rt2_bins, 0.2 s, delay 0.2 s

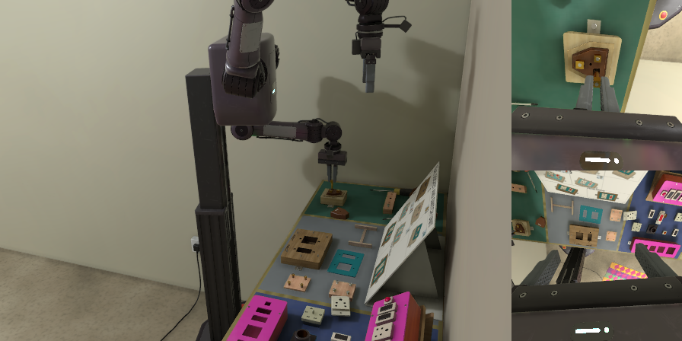R 424 -274 602, 0 0 -100, 0 -100 0, 110. L 334 237 94, 0 0 -100, -97 22 0, 10. Base. Camera 327 -1517 870, -16 91 -38, 99 15 -6

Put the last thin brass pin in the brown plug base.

0 128 128 128 128 128 128 0 128 127 118 128 128 128 239 128 128 128
